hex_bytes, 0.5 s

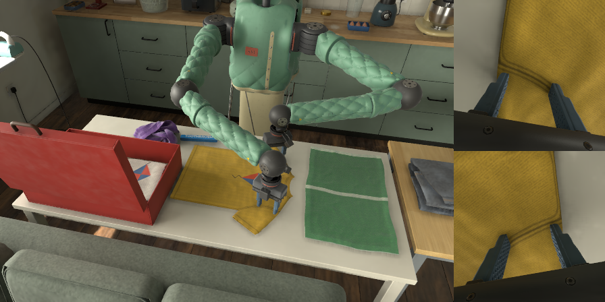R 152 924 808, 0 100 0, 83 0 -56, 55. L 210 922 1083, 0 100 0, -98 0 -18, 55. Base. Camera 1739, 0 64 77, 100 -1 0

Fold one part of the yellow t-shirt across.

8027F482D8008008008007FA808847800800800800800800800
